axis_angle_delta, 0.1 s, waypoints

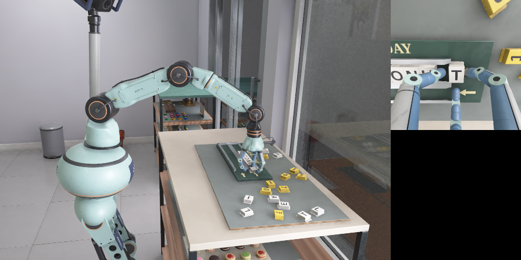R 617 -201 39, 0 -1 -100, -53 -85 1, 46, tips 0 -31 147, 27 16 147, -26 15 146. Base. Camera 107 -1500 658, 18 93 -31, 98 -19 1

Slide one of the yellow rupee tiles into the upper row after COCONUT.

position: 0.4 -0.2 2.4; rotation: 0.90 0.25 -0.36 0.6; gripper: 4.6; thumb: 0.0 0.0 0.0; index: 0.0 0.0 0.0; middle: 0.0 0.0 0.0
base: 0.0 0.0 0.0
